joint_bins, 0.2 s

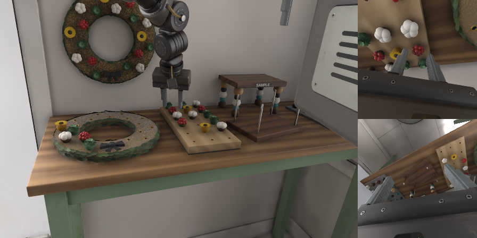R joints 144 -5 -131 104 -33 43 -159, 456 -15 334, 0 0 -100, 0 100 0, 110. L joints 91 29 -115 74 -50 -4 122, 682 264 62, 33 -9 -94, 26 97 0, 41. Torso joints 742. Camera -120 323 328, 92 -10 -37, -8 -100 5

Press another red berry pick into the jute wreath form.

128 129 128 129 128 128 128 255 126 127 128 126 130 127 127 94 128
